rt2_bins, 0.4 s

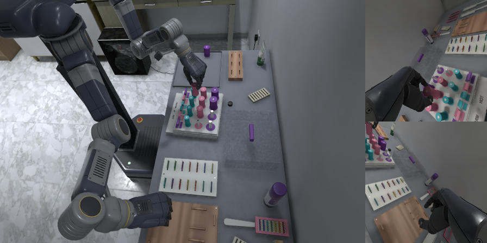R 372 -632 247, 0 0 -100, 92 40 0, 17, tips 15 24 124, 15 69 126, 6 44 74, -10 40 66, -21 39 60. L 433 -108 189, 0 1 -100, -77 64 1, 13, tips 15 -27 124, 15 -65 125, 7 -45 63, -10 -42 56, -22 -42 51. Base. Camera 529 -756 881, -15 55 -82, 99 9 -12

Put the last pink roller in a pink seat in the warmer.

0 128 128 128 128 128 128 209 128 128 128 128 128 128 128 128 128 128 128 128 128 128 128 136 60 131 128 128 128 255 128 128 128 128 128 128 128 128 128 128 128 128 128 128 128 128 128 128
